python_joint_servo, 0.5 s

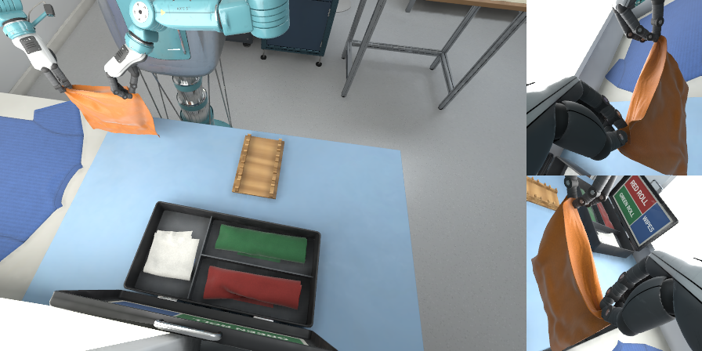R joints 61 70 -55 139 67 -62 27, 382 -190 1097, 7 6 -100, 75 65 9, 0, tips 15 44 122, 22 51 124, 4 54 124. L joints 105 33 -101 130 56 -57 66, 383 8 1108, 6 -7 -100, -70 70 -9, 0, tips 15 -44 122, 22 -56 125, 4 -55 124. Torso joints 391. Base. Camera 894 441 1683, -46 -4 -89, -14 99 3
right.servo_j([1.056, 1.228, -0.962, 2.421, 1.176, -1.077, 0.464])
right.gripper.move(0.000)
right.move_thumb(0.015, 0.044, 0.122)
right.move_index(0.022, 0.051, 0.124)
right.move_middle(0.004, 0.054, 0.124)
left.servo_j([1.839, 0.576, -1.765, 2.276, 0.973, -0.998, 1.152])
left.gripper.move(0.000)
left.move_thumb(0.015, -0.044, 0.122)
left.move_index(0.022, -0.056, 0.125)
left.move_middle(0.004, -0.055, 0.124)
torso.move(0.391)
base.move(0.000, 0.000, 0.000)

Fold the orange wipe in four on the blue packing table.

right.servo_j([1.033, 1.292, -0.957, 2.508, 1.177, -1.065, 0.489])
right.move_thumb(0.017, 0.055, 0.117)
right.move_index(0.021, 0.044, 0.120)
right.move_middle(0.004, 0.051, 0.123)
left.servo_j([1.856, 0.555, -1.768, 2.352, 0.964, -1.041, 1.223])
left.move_thumb(0.017, -0.056, 0.117)
left.move_index(0.020, -0.045, 0.121)
left.move_middle(0.004, -0.052, 0.123)
